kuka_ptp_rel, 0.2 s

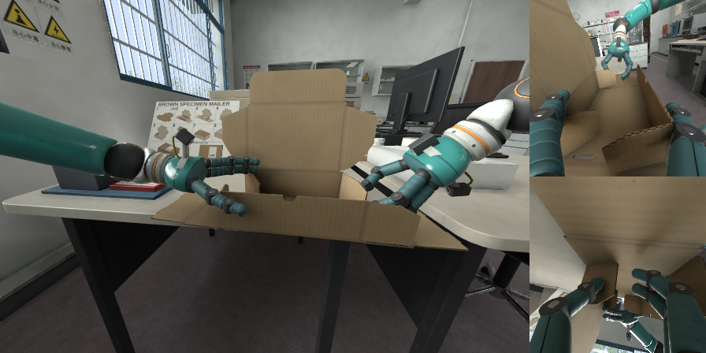R joints 90 82 -80 110 -59 32 24, 510 -148 40, 17 69 -70, -98 5 -19, 39, tips 0 -29 145, 12 27 146, -12 27 146. L joints 78 72 -77 98 5 42 137, 493 82 68, 5 -99 -16, -98 -2 -19, 126, tips 0 77 145, 12 -74 147, -12 -78 145. Torso joints 369. Base. Head 7 18. Camera 183 10 185, 94 11 -31, 12 -99 0

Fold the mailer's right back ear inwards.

R: PTP_REL {A1 3.99, A2 -2.33, A3 -5.03, A4 3.16, A5 -9.21, A6 -6.08, A7 8.61}
R: GRIP(45.0)
R: SET_thumb({thumb_x 0.0, thumb_y -1.1, thumb_z -0.2})
L: PTP_REL {A1 -0.06, A2 -0.08, A3 -0.03, A4 -0.02, A5 -0.01, A6 -0.05, A7 -0.04}
L: GRIP(120.8)
L: SET_thumb({thumb_x 0.0, thumb_y -1.3, thumb_z 0.4})
L: SET_middle({middle_x 0.0, middle_y 1.3, middle_z 0.6})
